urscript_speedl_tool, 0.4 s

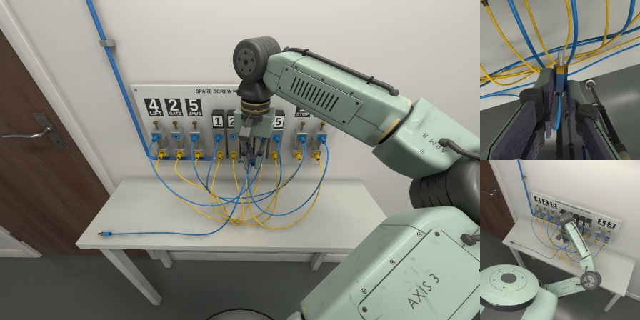R 35 304 385, 1 100 2, 94 0 -33, 12. Base. Head 0 38. Camera 556, 0 61 79, 100 0 0

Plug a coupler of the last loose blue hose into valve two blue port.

speedl(in_tool([0.128, -0.159, -0.025, 0.03, -0.02, -0.71]), a=5)
rq_move(255)
set_base([0.000, 0.000, 0.000])
set_head([0.00, 0.00])
